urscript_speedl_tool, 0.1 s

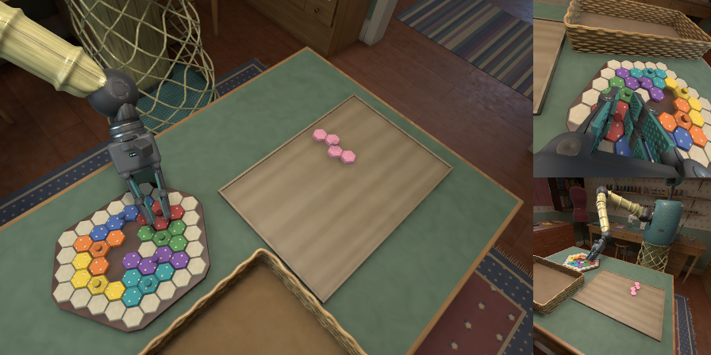R -171 616 293, 32 65 -68, -92 3 -40, 20. Camera 676, 6 85 52, 100 -7 0

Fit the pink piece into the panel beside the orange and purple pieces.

speedl(in_tool([0.043, -0.013, -0.041, 0.00, 0.00, 0.00]), a=5)
rq_move(210)
